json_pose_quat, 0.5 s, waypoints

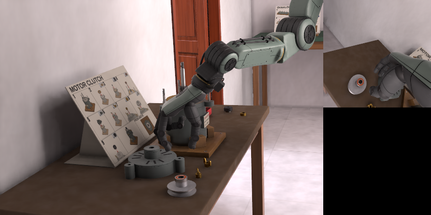R 271 630 130, 0 -1 -100, 83 56 0, 46, tips 19 24 149, 31 89 150, 8 88 150, -13 48 80. Camera -480 1599 539, 62 -75 -24, -78 -63 -7
{"arm": {"position": [0.271, 0.630, 0.130], "rotation": [0.003, 0.466, 0.885, -0.003], "gripper": 0.046, "thumb": [0.019, 0.024, 0.149], "index": [0.031, 0.089, 0.150], "middle": [0.008, 0.088, 0.150], "ring": [-0.013, 0.048, 0.080]}}

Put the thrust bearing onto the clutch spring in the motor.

{"arm": {"position": [0.255, 0.655, 0.090], "rotation": [0.000, 0.467, 0.884, 0.002], "thumb": [0.019, 0.023, 0.149], "index": [0.031, 0.088, 0.150], "middle": [0.008, 0.087, 0.150], "ring": [-0.013, 0.049, 0.079]}}
